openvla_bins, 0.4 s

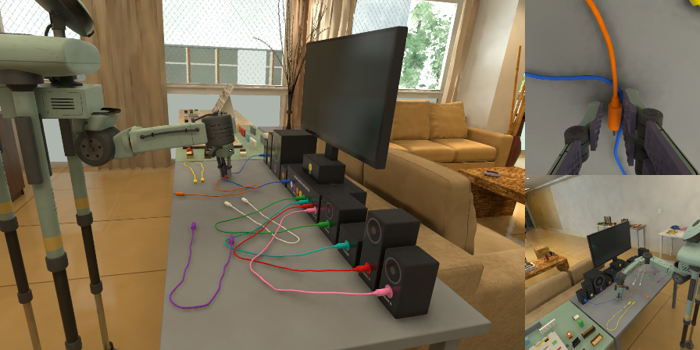R -164 -9 1465, 8 88 46, -82 -20 53, 20. Base. Camera 487, 4 -95 -32

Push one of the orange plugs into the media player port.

128 132 130 128 128 128 0 128 128 128
